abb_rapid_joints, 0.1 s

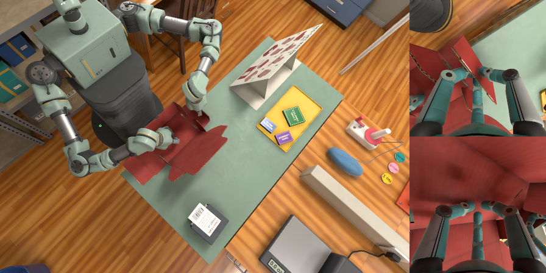R joints 69 24 -58 99 -132 106 130, 514 -9 882, 5 47 -88, 9 88 47, 15, tips 0 -14 145, 14 8 147, -14 8 146. L joints 99 31 -91 98 -131 127 112, 503 175 922, 0 17 -99, 0 99 17, 0, tips 0 10 143, 5 -3 141, -5 -3 141. Torso joints 267. Base. Camera 762 -199 1919, -13 28 -95, 73 68 10
T_ROB_R: MoveAbsJ [69.2,24.1,-58.3,99.0,-132.3,105.8,129.8], vmax, fine, tool0;
T_ROB_R: g_MoveTo 14.6;
T_ROB_R: Set_thumb [0.0,-14.3,145.5];
T_ROB_R: Set_index [13.7,8.1,146.6];
T_ROB_R: Set_middle [-13.6,7.7,146.4];
T_ROB_L: MoveAbsJ [98.7,30.8,-91.1,98.2,-131.1,126.7,112.2], vmax, fine, tool0;
T_ROB_L: g_MoveTo 0.0;
T_ROB_L: Set_thumb [0.0,9.7,142.6];
T_ROB_L: Set_index [5.0,-3.4,140.6];
T_ROB_L: Set_middle [-4.9,-3.3,141.2];
Set_torso [267.3];
Set_base [0.0,0.0,0.0];

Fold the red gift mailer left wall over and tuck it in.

T_ROB_R: MoveAbsJ [68.5,24.1,-58.5,98.8,-132.5,105.5,129.7], vmax, fine, tool0;
T_ROB_R: g_MoveTo 27.9;
T_ROB_R: Set_thumb [0.0,-33.4,151.6];
T_ROB_R: Set_index [13.9,8.2,146.2];
T_ROB_R: Set_middle [-13.6,7.8,146.4];
T_ROB_L: MoveAbsJ [99.1,28.7,-93.2,97.8,-132.5,127.6,113.0], vmax, fine, tool0;
T_ROB_L: g_MoveTo 21.3;
T_ROB_L: Set_thumb [0.0,-11.4,128.4];
T_ROB_L: Set_index [-18.8,11.1,119.4];
T_ROB_L: Set_middle [19.5,11.0,119.1];
Set_base [0.0,-0.1,0.0];
